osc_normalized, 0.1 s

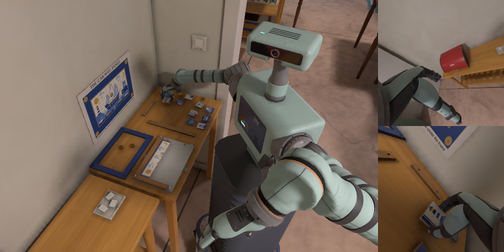R 217 -710 34, 0 0 -100, 83 -56 0, 45, tips 13 11 104, 17 68 105, 3 69 105. L 377 413 576, 0 0 -100, -100 0 0, 81, tips 13 10 103, 18 -89 104, 3 -90 105. Base. Camera 511 601 1092, -23 -68 -70, -95 31 0

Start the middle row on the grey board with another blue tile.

[0.016, 0.038, 0.060, -0.002, 0.003, 0.084, 0.26, 0.000, 0.000, 0.000, 0.000, 0.000, 0.000, 0.000, 0.000, 0.000, 0.000, 0.000, 0.000, 0.000, 0.000, 0.000, -1.00, 0.000, 0.000, 0.000, 0.000, 0.000, 0.000, 0.000, 0.000, 0.000, 0.000, 0.000, 0.000]
